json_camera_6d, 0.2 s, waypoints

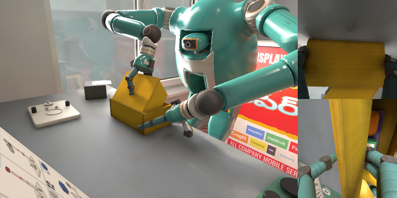R -45 -21 765, -24 97 -3, 67 19 72, 30, tips 0 -27 142, 12 20 143, -12 21 144. L 30 80 730, -58 30 76, -74 21 -64, 126, tips 0 76 144, 12 -80 143, -12 -83 141. Base. Camera 344, 0 -95 -32
{"right": {"position": [-0.045, -0.021, 0.765], "rotation": [-0.700, -0.152, 0.697, 0.671, 0.193, 0.716], "gripper": 0.030, "thumb": [0.000, -0.027, 0.142], "index": [0.012, 0.020, 0.143], "middle": [-0.012, 0.021, 0.144]}, "left": {"position": [0.030, 0.080, 0.730], "rotation": [0.352, 0.931, -0.100, -0.738, 0.210, -0.642], "gripper": 0.126, "thumb": [0.000, 0.076, 0.144], "index": [0.012, -0.080, 0.143], "middle": [-0.012, -0.083, 0.141]}, "base": [0.000, 0.000, 0.000]}

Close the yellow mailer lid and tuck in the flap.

{"right": {"position": [-0.042, -0.016, 0.769], "rotation": [-0.711, -0.151, 0.687, 0.659, 0.199, 0.726], "gripper": 0.008, "thumb": [0.000, -0.004, 0.135], "index": [0.012, 0.013, 0.142], "middle": [-0.012, 0.011, 0.141]}, "left": {"position": [0.027, 0.080, 0.728], "rotation": [0.358, 0.929, -0.096, -0.729, 0.214, -0.650], "gripper": 0.125, "thumb": [0.000, 0.062, 0.148], "index": [0.012, -0.063, 0.149], "middle": [-0.012, -0.072, 0.146]}, "base": [0.000, 0.000, 0.000]}
